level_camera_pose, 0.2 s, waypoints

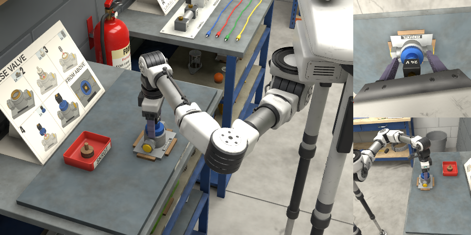R -67 1020 1250, 0 100 0, -19 0 -98, 74. Base. Camera 1997, 0 62 78, 100 0 0
R483755562500600500481500402074 B500500500

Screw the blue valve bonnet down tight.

R483745562500600500481500402074 B499500500
